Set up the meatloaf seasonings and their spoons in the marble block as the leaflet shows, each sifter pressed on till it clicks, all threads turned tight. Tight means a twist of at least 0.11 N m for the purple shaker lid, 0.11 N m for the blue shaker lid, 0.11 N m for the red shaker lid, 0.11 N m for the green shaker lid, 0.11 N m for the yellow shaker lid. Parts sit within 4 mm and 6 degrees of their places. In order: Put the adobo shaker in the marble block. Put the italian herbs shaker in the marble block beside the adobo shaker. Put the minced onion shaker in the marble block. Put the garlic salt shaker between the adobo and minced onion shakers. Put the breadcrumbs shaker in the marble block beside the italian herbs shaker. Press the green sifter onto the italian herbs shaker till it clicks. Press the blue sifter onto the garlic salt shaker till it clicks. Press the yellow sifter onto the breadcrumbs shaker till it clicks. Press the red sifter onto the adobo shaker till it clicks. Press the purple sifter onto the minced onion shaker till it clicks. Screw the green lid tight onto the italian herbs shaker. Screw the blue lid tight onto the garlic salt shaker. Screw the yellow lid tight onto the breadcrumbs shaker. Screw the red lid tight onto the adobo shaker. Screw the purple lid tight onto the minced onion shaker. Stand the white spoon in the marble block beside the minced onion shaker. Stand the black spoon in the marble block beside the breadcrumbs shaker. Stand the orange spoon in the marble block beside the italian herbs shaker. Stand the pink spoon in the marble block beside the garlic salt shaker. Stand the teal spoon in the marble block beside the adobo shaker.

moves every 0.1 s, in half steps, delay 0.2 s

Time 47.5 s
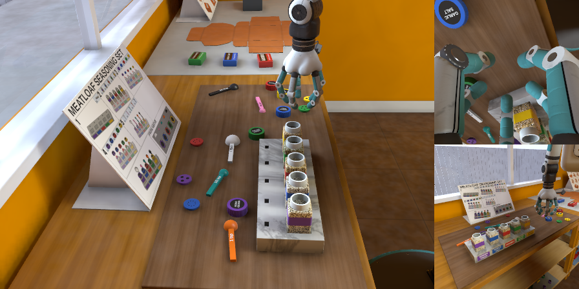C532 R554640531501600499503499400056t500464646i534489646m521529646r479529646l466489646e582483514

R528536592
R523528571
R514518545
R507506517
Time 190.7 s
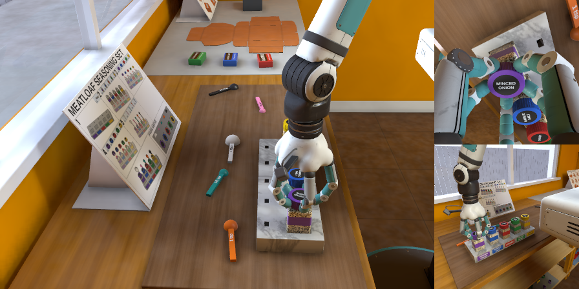C532 R534636415500600500511500599039t500472645i526491646m516522646r484522646l473491646e586490443

R501502503500602500500
R501500503500568500500t500514494i480506490m490488493r512481489l519506491
R502500501500526500500t500515493i479506489m489487492r513480487l521507489
Ri478506489r514480487
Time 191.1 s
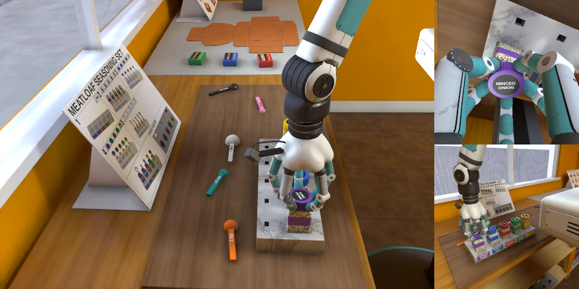C532 R534636415500600500575500566039t500472645i526491646m516522645r483522646l473491646e586490443

hold
Rt500513494i481505491m490489493r512483489l518506491
Rt500505498i492502497m496495498r505492497l508503497
Rt500499500i500500501m500500501r499500500l500500501
Ri501500500m500501500l499500500
Rt500499500r500500499
Ri500500499m500500499r500500499l500500499
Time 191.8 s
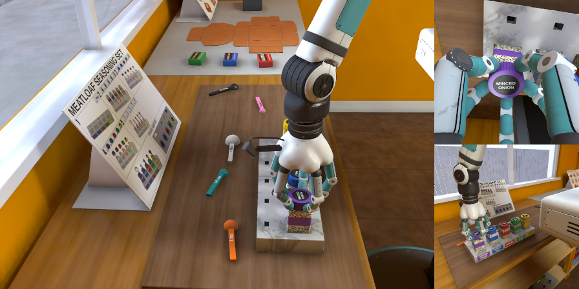C532 R534636415500600500579500562043t500470646i528491647m517524646r482523646l472491646e586490443

Rt500498500i502499500m501501500r499501500l498499500
Rt500496500i504498500m502503500r498503500l496498500
Rm502503500r497503500
Rt500499500i502499500m502503500r498502500l498499500
R503498503499498502500m502503500
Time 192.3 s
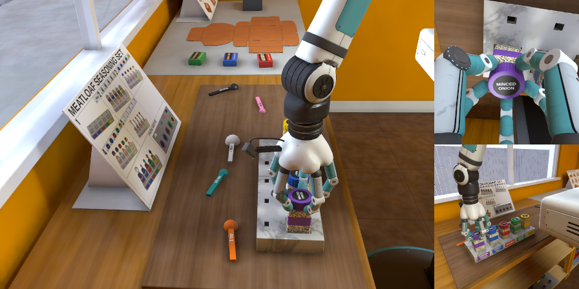C532 R534636415500600500579500562048t500467646i531490646m518525645r481526646l468489646e586490443

R503498503499466502500
R501498503500424500500r501500500
R501498503500402500500m504502501
R501500503498396499500
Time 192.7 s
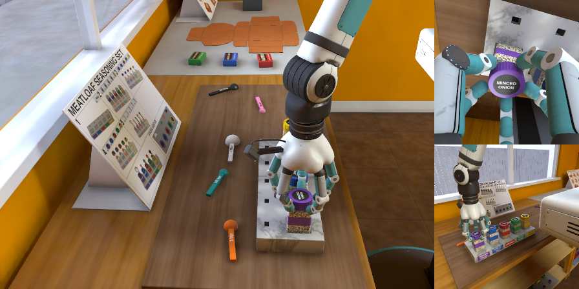C532 R535636415500600501559500581049t500467646i532489646m517527645r480527646l468489646e586490443

R501498503498396499500r499500500
R502496501500398500500t500499500i502500500r498502500l499500500
R502496501500398500500t500498501m500501501
R502498501500396500500r499502501l498500501
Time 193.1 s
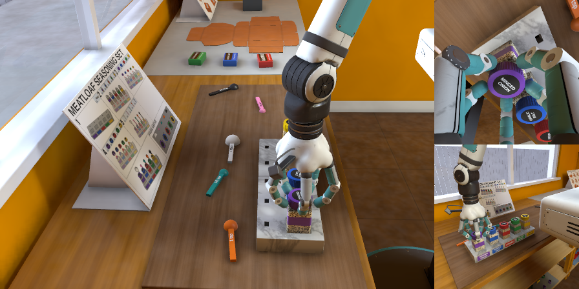C532 R534636415500600500484500599052t500467646i532489646m521528646r480527646l468489646e586490443

R501498503500396500500t500498501
R499500504498398499500r501505501
R499502504498398499500r501506501
R501500503498396499500
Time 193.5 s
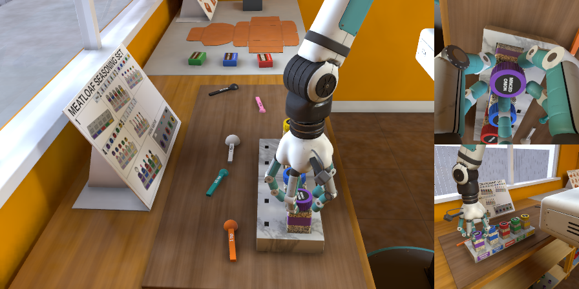C532 R535636415500600501419500559054t500465647i534489646m521529647r479527646l466489647e586490443

R504496501500396500500r500501500
R504496501499398502500
R502498501500408500500r500499500
R499500502500444500500
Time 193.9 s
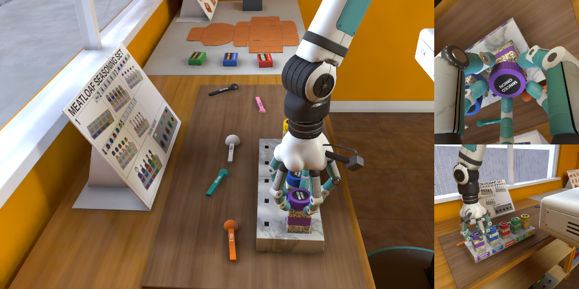C532 R535635415500600500401500484056t500464647i534489646m521529647r479530647l468487647e586489443

Rl496503500
Rl495503500
R501502503498500499500
hold
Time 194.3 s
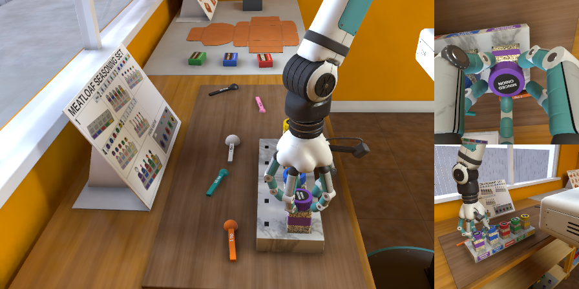C532 R534635415500600501408500461055t500464647i534489646m521529647r479529646l468489646e586489443

Rl495501501
Rt500502500i499500500m499498500r501499500l498501501
Rt500505500i496501500m497496500r503496500l502501501
R503500503t500505500
Rt500505500i496501500m497496500r503496500l503501501
Rt500505500i496501500m497496500r503496500l504502500
